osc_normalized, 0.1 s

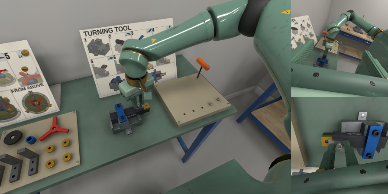R 439 -119 66, 0 0 -100, -25 97 0, 22. L 394 227 355, 5 -100 -7, -99 -5 12, 110. Base. Head -21 50. Camera 130 -28 484, 60 -23 -76, -36 -93 0

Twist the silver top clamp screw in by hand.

[0.000, 0.000, 0.000, 0.000, 0.000, -0.157, 1.00, 0.000, 0.000, 0.000, 0.000, 0.000, 0.000, -1.00, 0.000, 0.000, 0.000, 0.000, 0.000]
